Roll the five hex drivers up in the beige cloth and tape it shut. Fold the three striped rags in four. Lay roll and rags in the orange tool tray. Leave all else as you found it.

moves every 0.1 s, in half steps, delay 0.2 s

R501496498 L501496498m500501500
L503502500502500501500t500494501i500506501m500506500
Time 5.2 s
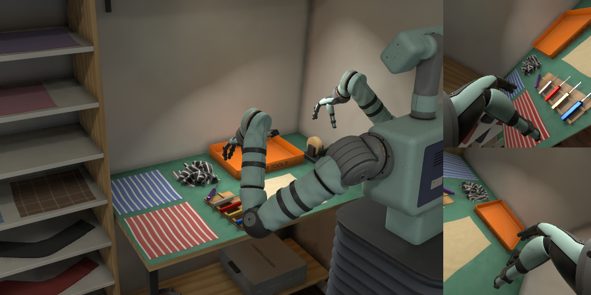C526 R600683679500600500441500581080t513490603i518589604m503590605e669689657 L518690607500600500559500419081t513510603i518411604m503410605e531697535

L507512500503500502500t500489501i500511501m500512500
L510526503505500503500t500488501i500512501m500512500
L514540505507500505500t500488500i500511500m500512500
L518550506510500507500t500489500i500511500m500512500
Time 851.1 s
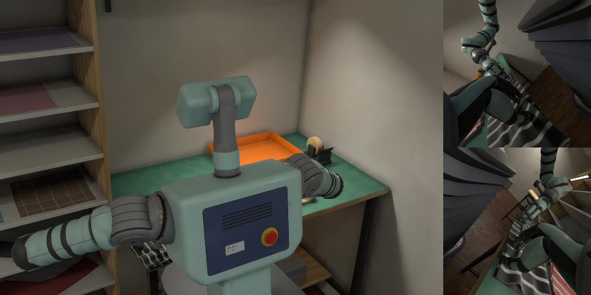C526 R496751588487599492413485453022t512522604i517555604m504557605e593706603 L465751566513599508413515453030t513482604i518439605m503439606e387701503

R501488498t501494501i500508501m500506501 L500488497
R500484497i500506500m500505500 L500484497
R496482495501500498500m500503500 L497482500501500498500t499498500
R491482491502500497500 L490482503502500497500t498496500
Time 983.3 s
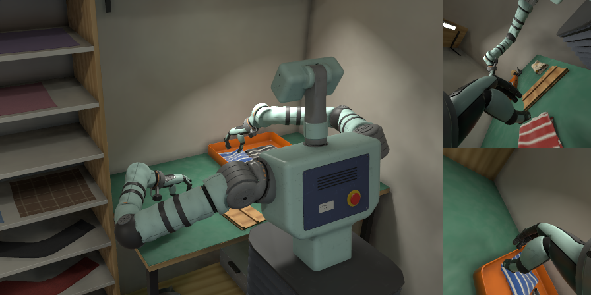C526 R517723696492600505412491547034t513517605i518563605m504563605e615676670 L474726615534590527429543444030t513482605i518440606m504440605e447698522

R472500436498466496500 L504484466496488502500
R469502436498464496500 L504486466496488502500
R465506439498464496500 L503490465498486503500
R462508439500466497500 L503492465498484503500
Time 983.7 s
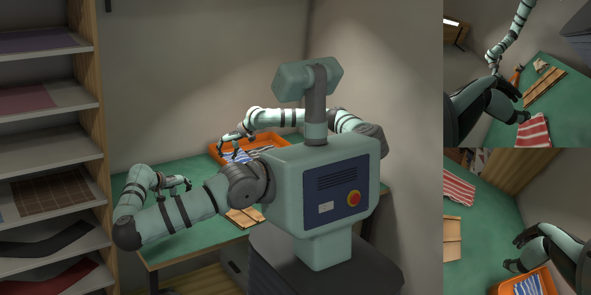C526 R510724680494600502402494518034t513517605i518563605m504563605e609677670 L475723607528592528434540436030t513482605i518440606m504440605e448690509

R462508436500466497500 L504490463496484502500
R463510437500466497500 L504490463496486502500
R461510438500466497500 L505492465496486502500
R461508438500466497500 L504492466496484502500
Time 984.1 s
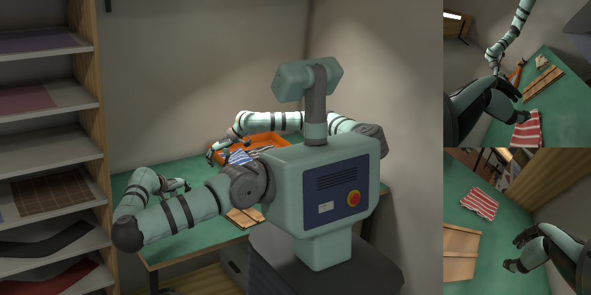C526 R501726666497600500400497492033t513517605i518563605m504563605e599680667 L474722599523593529442537427030t513482605i518440606m504440605e451683499

R462508436500466497500 L504492466498484503500e517468463
R462510436501466498500 L505492465496486502500
R462510439501466498500 L504492463496486502500
R464508440502466497500 L503492465496484502500
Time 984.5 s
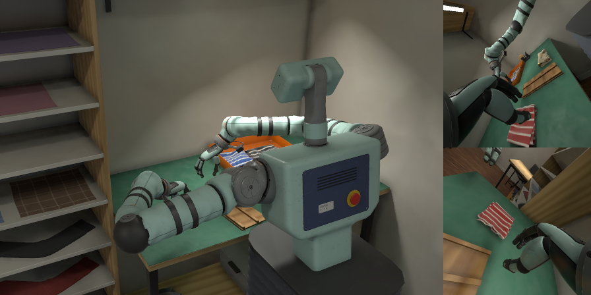C526 R492729653499600499406499466033t513517605i518563605m504563605e586683662 L475721592518594529450534420030t513482605i518440606m504440605e455676490

R467506442502470497500 L503492468496486502500
R474504457501478498500 L505492476497490500500
R485502472500484500500 L503494485499494502500
R495500487 L503496492499496502500
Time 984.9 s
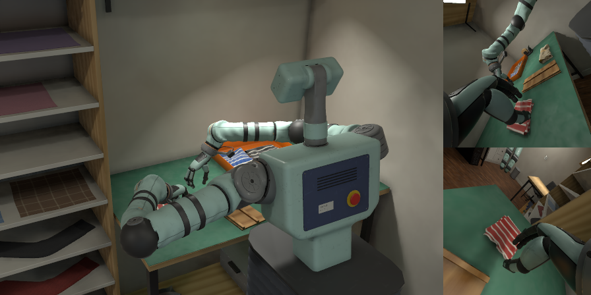C526 R485731642502600500415502447034t513517605i518563605m504563605e576684656 L475720586514595528458531415030t513482605i518440606m504440605e460674483

R501498496502498501500
hold
hold
B500501500
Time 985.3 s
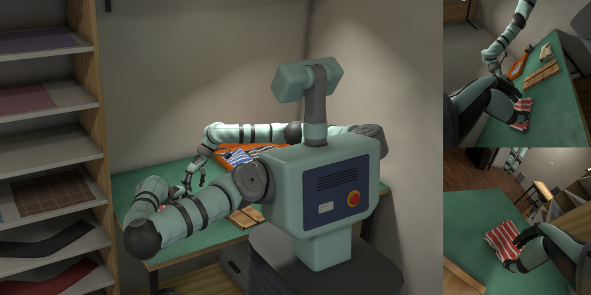C526 R483732639501600501418502442034t513517605i518563605m504563605e573685653 L475719584513595528460531414030t513482605i518440606m504440605e462673481

B500509500
B500523500
B501538500
B501548500
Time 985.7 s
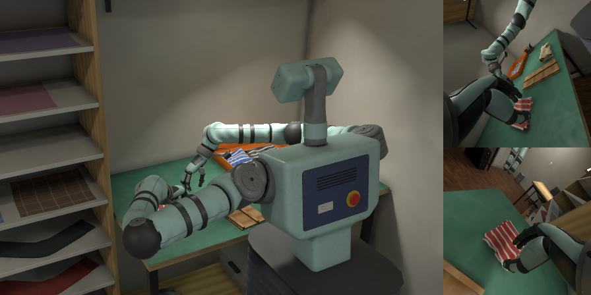C526 R480732638501600501418501442034t513517605i518563605m504563605e568685651 L472719583512595528460530413030t513482605i518440606m504440605e458673479

B501551500
B501548500
B501539500
B500524500
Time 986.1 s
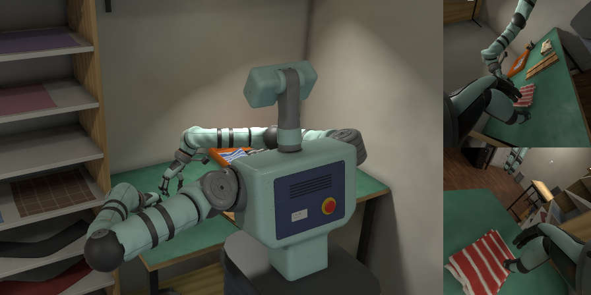C526 R459732626502600501418502442034t513517605i518563605m504563605e550685641 L450720571513595528460531414030t513482605i518440606m504440605e439673469

hold
hold
hold
hold
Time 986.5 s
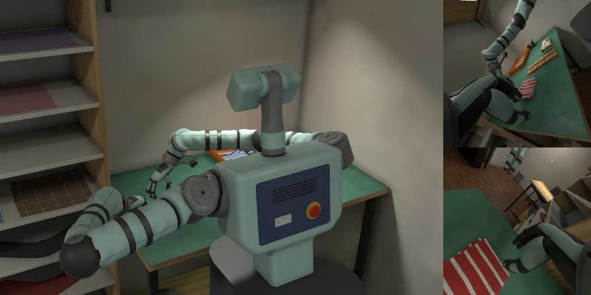C526 R455732624501600501418502442034t513517605i518563605m504563605e545685639 L447719569513595528460531414030t513482605i518440606m504440605e433673466

hold
hold
hold
hold
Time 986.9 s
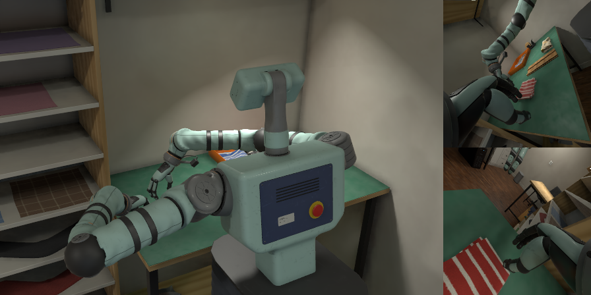C526 R454732624502600501418502442034t513517605i518563605m504563605e544685638 L446720569513595528460531414030t513482605i518440606m504440605e434673466

hold
hold
R501506496
R501518496
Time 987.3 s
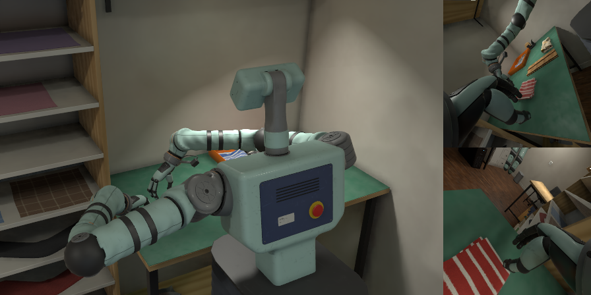C526 R455732624501600501418502442034t513517605i518563605m504563605e545685638 L447719569513595528460531414030t513482605i518440606m504440605e433673466

R502528497
R503536495500502500500
R502538494
R502536494
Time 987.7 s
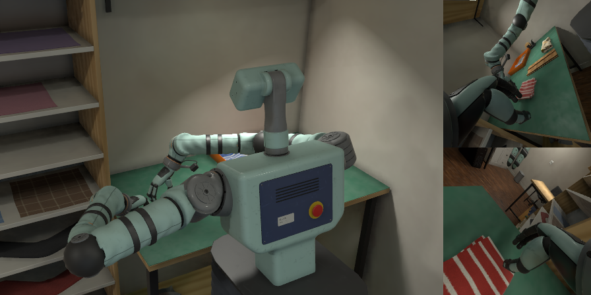C526 R454738623502600501418502443034t513517605i518563605m504563605e544688636 L446719569513595528460531414030t513482605i518440606m504440605e433673466

R501530496503502500500
R501522496
R502510497
hold
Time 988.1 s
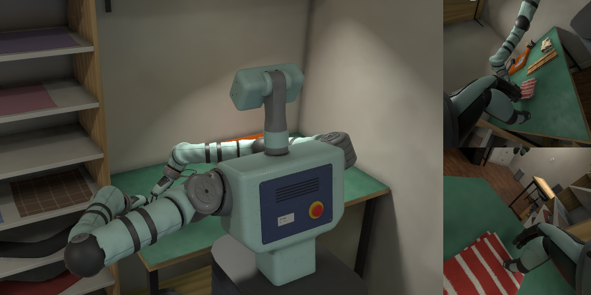C526 R454746622502600502417503444034t513517605i518563605m504563605e543692634 L446719569513595528460531414030t513482605i518440606m504440605e433673466

hold
R503502500499500502500
R504506501
R504510501499500502500
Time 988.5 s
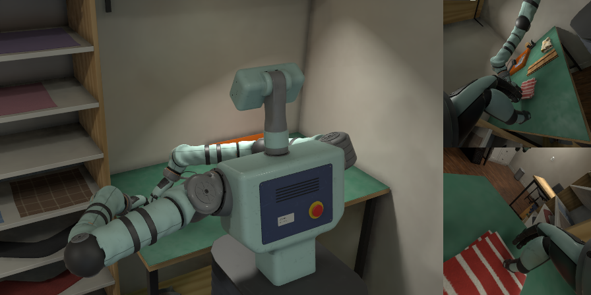C526 R454747622502600502417502444034t513517605i518563605m504563605e543693634 L447719569513595528460531414030t513482605i518440606m504440605e433673466

R504512501499500502500
R503512500
R503510500
R503506500499500502500
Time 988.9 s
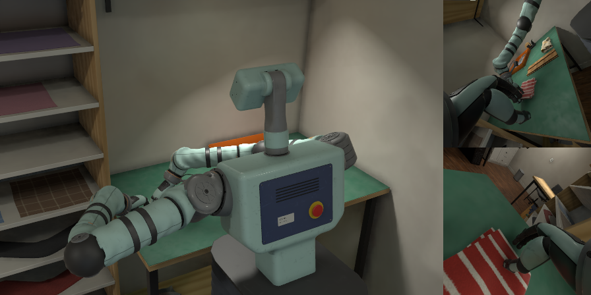C526 R454750623501600501417501444034t513517605i518563605m504563605e544695633 L446719569513595528460531414030t513482605i518440606m504440605e433673466

R503502500
R503500500
Rt500499500
hold
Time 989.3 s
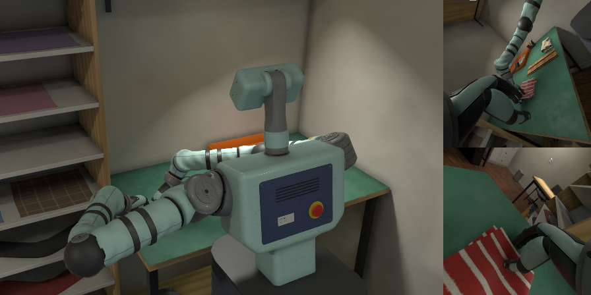C526 R454751623500600500417500444033t513517604i518563605m504563605e544696632 L447719569513595528460531414030t513482605i518440606m504440605e433673466

hold
hold
R503500500500500500500
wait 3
Rt500498500
hold
hold
Rt500504500i500495500m500495500
hold
Ri500495500m500495500
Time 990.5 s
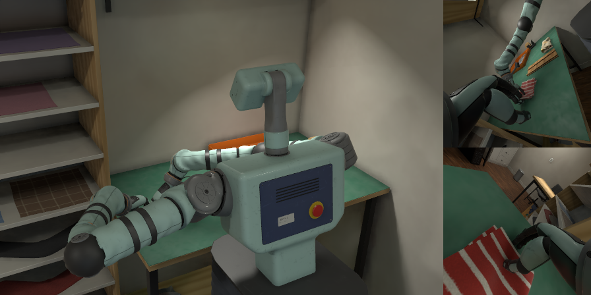C526 R454752623501600500417501444032t513517604i518562605m504562605e543696632 L446719569513595528460531414030t513482605i518440606m504440605e433673466

Rt500504500i500495500m500495500
Rt500504500i500495500m500495500
Rt500505500i500495500m500495500
Ri500495500m500495500
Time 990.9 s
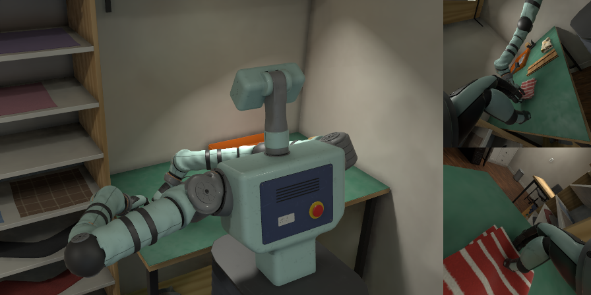C526 R454751623501600500417501444024t513518605i518555605m504555605e543696632 L447719569513595528460531414030t513482605i518440606m504440605e433673466

R501502498t500506500i500495500m500495500
Rt500507500i500495500m500494500
R502500497t500502500i500494500m499494500
Ri500494500m499494500
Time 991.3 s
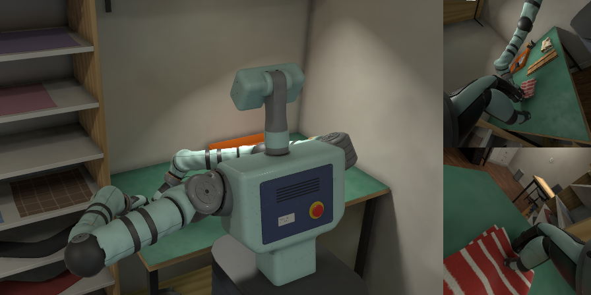C526 R454751623501600500417501444017t513519605i518549606m504549606e543695632 L447719569513595528460531414030t513482605i518440606m504440605e433673466

Ri500494499m500494499
Rt500502499i500493498m500494499
Rm500494499
Ri500496499
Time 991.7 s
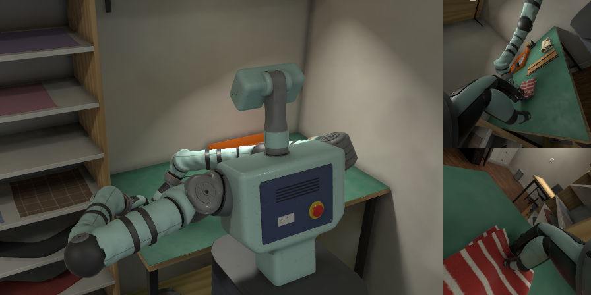C526 R454751623501600500417501444011t513518605i518543605m503542605e543695632 L446719569513595528460531414030t513482605i518440606m504440605e433673466

R503500500
hold
Rt500508499i499500500m501499500
Rt501515497i499496498m501497498
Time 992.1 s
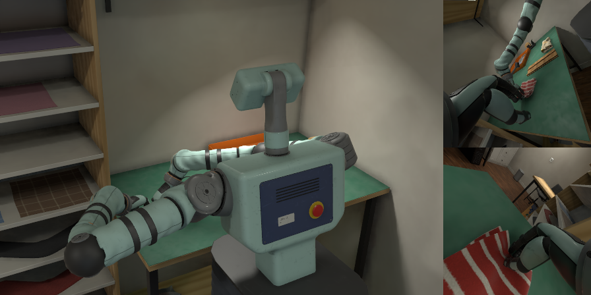C526 R454751623501600500417501444007t513519605i518539604m503538605e543696632 L447719569513595528460531414030t513482605i518440606m504440605e433673466

Rt501520495i499493496m501495497
R503500500t501517495i499492496m500495497
R506500499
R507502500
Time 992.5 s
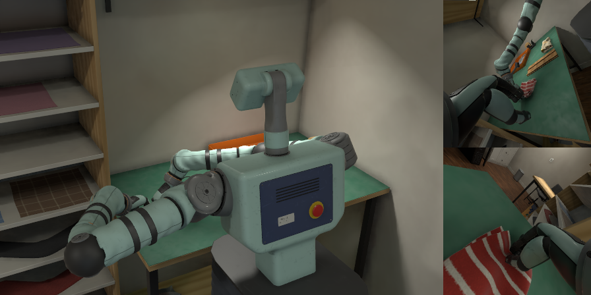C526 R454752623501600500417501444001t513525604i517539604m504538605e543696632 L447719569513595528460531414030t513482605i518440606m504440605e433673466

R506500502t502516495
R506500502
R508502503i502491496
R509502504t502516495
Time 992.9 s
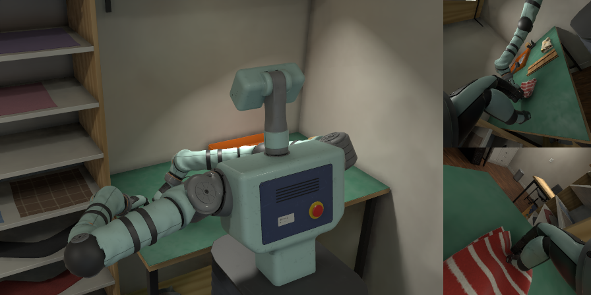C526 R455752623501600500417501444000t512526604i515539604m502538605e544696633 L446719569513595528460531414030t513482605i518440606m504440605e433673466

R509502504
R508502503
R508502503
R509502504
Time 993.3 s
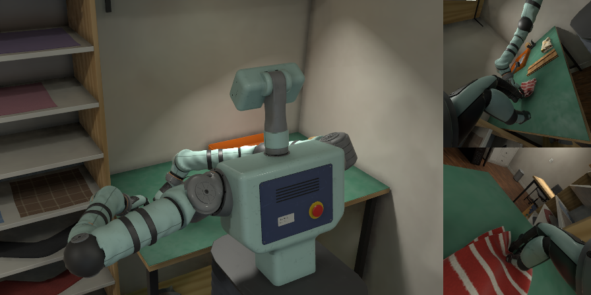C526 R456752624501600500417501444000t513526604i519539604m502538605e545696633 L447719569513595528460531414030t513482605i518440606m504440605e433673466

R509502504
R508502503
hold
hold
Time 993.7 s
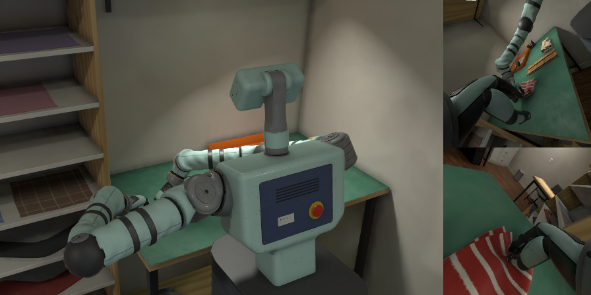C526 R456752624501600500417501444000t513526604i520539604m502538605e546696634 L447719569513595528460531414030t513482605i518440606m504440605e433673466

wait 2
R504498501t501517495i497491496m502494497
R504500501t502518494i497490496
R504500501m501493497
R504496501i499488494
R504494501t502518493m500493496
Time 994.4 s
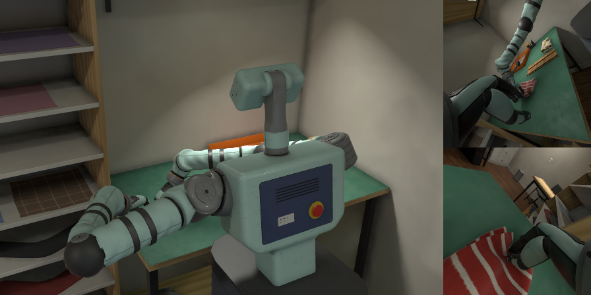C526 R457751624501600500417501444000t513527604i515539604m504538605e546696634 L447719569513595528460531414030t513482605i518440606m504440605e433673466

R506490502
R508486503
R509482501
R509480501
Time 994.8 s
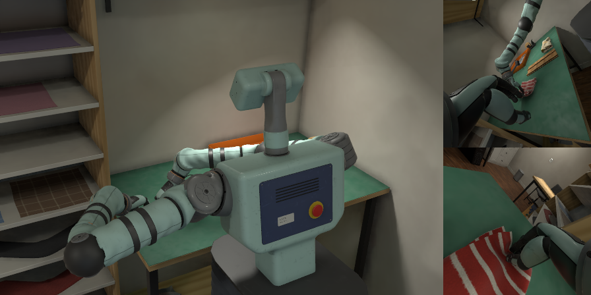C526 R457750625501600500417501444000t513527604i516539604m503537605e547696635 L446719569513595528460531414030t513482605i518440606m504440605e433673466

R509478501
R512476504
R515472503
R517472504
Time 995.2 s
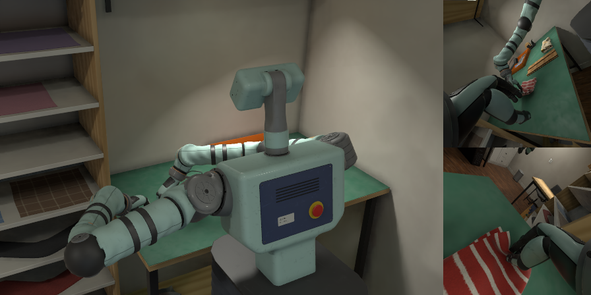C526 R459747625501600500417501444000t513527604i516539604m502537605e548694637 L446719569513595528460531414030t513482605i518440606m504440605e433673466

R515474506
R514476505
R510480503
hold
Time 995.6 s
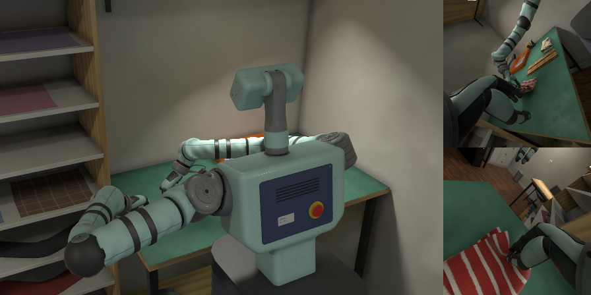C526 R462741627500600500417501444000t513527604i516539604m502537605e552691641 L447719569513595528460531414030t513482605i518440606m504440605e433673466

hold
hold
R506492499
R509486501501500498500
R512480504
